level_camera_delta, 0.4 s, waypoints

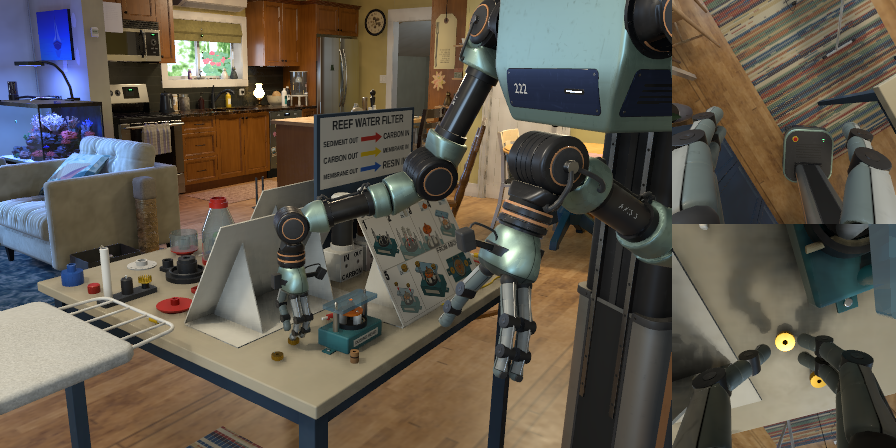R -93 549 1218, 0 100 0, 55 0 -83, 29, tips 0 -23 145, 12 22 147, -12 23 147. L 177 324 689, -33 94 -10, -31 0 95, 126, tips 0 75 145, 12 -74 147, -12 -74 147. Base. Camera 1386, 0 25 97, 100 -1 0

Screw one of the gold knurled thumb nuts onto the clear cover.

R502512500500500500501t500500499i500500500m500500500 L500500500500500500500 B499500500
